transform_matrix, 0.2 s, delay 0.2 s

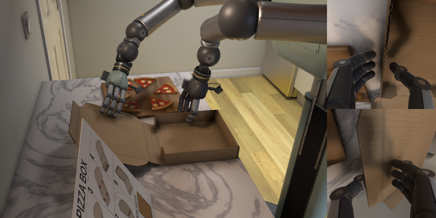R 675 -212 72, 48 57 -67, -18 81 56, 40, tips 0 -29 145, 23 28 146, 0 28 146, -23 28 146. L 393 -167 33, 25 -4 -97, 19 98 0, 27, tips 0 25 145, 23 -20 146, 0 -20 147, -23 -20 146. Base. Camera 821 768 667, -29 -81 -51, -94 33 1
right matrix: -0.856 -0.183 0.483 0.675 0.146 0.811 0.566 -0.212 -0.496 0.555 -0.668 0.072; gripper: 0.040; thumb: 0.000 -0.029 0.145; index: 0.023 0.028 0.146; middle: 0.000 0.028 0.146; ring: -0.023 0.028 0.146
left matrix: -0.949 0.189 0.253 0.393 0.184 0.982 -0.044 -0.167 -0.257 0.005 -0.967 0.033; gripper: 0.027; thumb: 0.000 0.025 0.145; index: 0.023 -0.020 0.146; middle: 0.000 -0.020 0.147; ring: -0.023 -0.020 0.146
base: 0.000 0.000 0.000

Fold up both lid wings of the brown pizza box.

right matrix: -0.856 -0.184 0.483 0.675 0.145 0.812 0.566 -0.213 -0.496 0.555 -0.668 0.072; thumb: 0.000 -0.029 0.144
left matrix: -0.949 0.189 0.251 0.395 0.182 0.982 -0.049 -0.166 -0.256 -0.001 -0.967 0.054; gripper: 0.041; thumb: 0.000 0.030 0.145; index: 0.023 -0.027 0.147; middle: 0.000 -0.028 0.146; ring: -0.023 -0.028 0.147
